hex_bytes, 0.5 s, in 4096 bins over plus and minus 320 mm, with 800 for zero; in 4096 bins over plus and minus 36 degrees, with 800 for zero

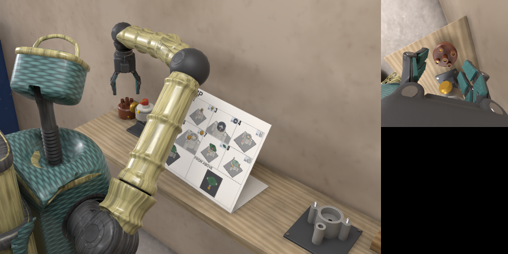R -229 854 1567, 0 100 -1, 99 0 15, 77. Camera 975, 2 55 84, 100 -3 0

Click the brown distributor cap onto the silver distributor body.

7F380A92E80181B7C64F3
